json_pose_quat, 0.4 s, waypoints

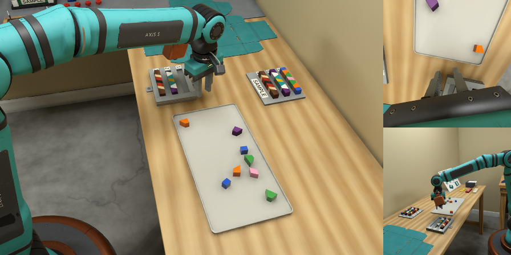R 722 46 74, 0 1 -100, -100 -6 0, 29. Camera 215 -580 758, 41 55 -73, 80 -60 0
{"arm": {"position": [0.722, 0.046, 0.074], "rotation": [0.003, -0.730, 0.684, 0.002], "gripper": 0.029}}

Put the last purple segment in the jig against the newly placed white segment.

{"arm": {"position": [0.726, -0.089, 0.056], "rotation": [0.000, -0.836, 0.548, -0.001]}}
